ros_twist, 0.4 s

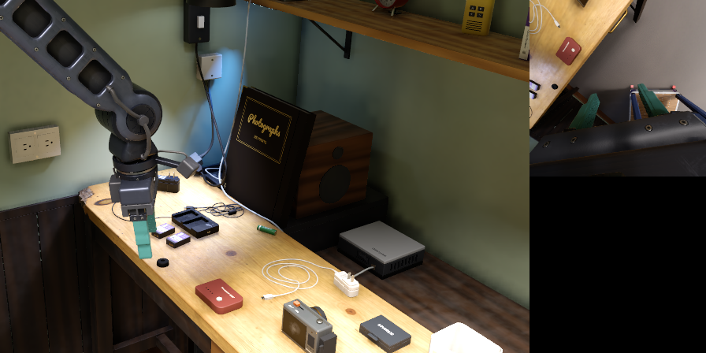R 634 352 249, 9 8 -99, 21 -98 -6, 69. Camera 953 -601 799, -12 91 -40, 99 16 5

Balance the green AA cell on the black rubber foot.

twist: {linear: {x: 0.058, y: 0.236, z: -0.048}, angular: {x: 0.19, y: -0.26, z: 0.51}}
gripper: {position: 0.070}
